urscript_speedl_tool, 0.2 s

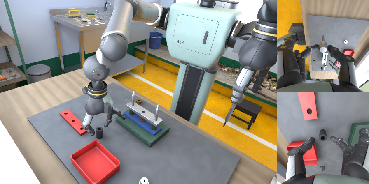R -101 469 476, 0 100 0, 68 0 73, 43, tips 0 -32 145, 23 95 135, 0 29 147, -23 97 134. L 282 237 391, -1 100 0, -68 0 -73, 20, tips 0 21 145, 23 -78 145, 0 -17 146, -23 -78 145. Base. Camera 532, 5 54 84, 100 -8 0

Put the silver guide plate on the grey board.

speedl(in_tool([-0.011, 0.032, -0.201, 0.00, 0.00, 0.00]), a=5) # right
rq_move(139) # right
set_thumb([0.000, -0.010, 0.000]) # right
set_index([0.000, 0.008, -0.005]) # right
set_middle([0.000, 0.010, 0.000]) # right
set_ring([0.000, 0.005, -0.007]) # right
speedl(in_tool([0.000, 0.000, 0.000, 0.00, 0.00, 0.00]), a=5) # left
rq_move(244) # left
set_thumb([0.000, 0.000, 0.000]) # left
set_index([0.000, 0.000, 0.000]) # left
set_middle([0.000, 0.000, 0.000]) # left
set_ring([0.000, 0.000, 0.000]) # left
set_base([0.000, 0.000, 0.00])
